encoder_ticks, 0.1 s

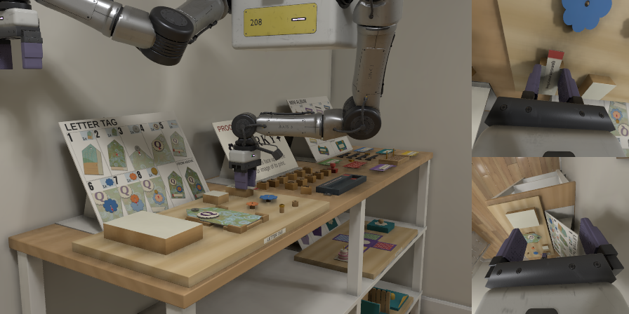R joints 64 -21 49 80 -58 -113 -44, 610 -315 403, 0 0 -100, 0 -100 0, 94. L joints -25 -8 -68 92 -26 -90 156, 17 -147 59, 0 0 -100, 100 0 0, 32. Torso joints 753. Base. Camera 1192 627 384, -81 -56 -17, -57 82 0
2776,1810,2606,2962,1385,759,1550,94,1766,1960,1274,3098,1753,1029,3822,32,753,0,0,2048

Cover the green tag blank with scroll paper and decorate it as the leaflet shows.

2776,1810,2606,2962,1385,759,1550,94,1766,1960,1275,3096,1754,1031,3823,0,753,0,0,2048
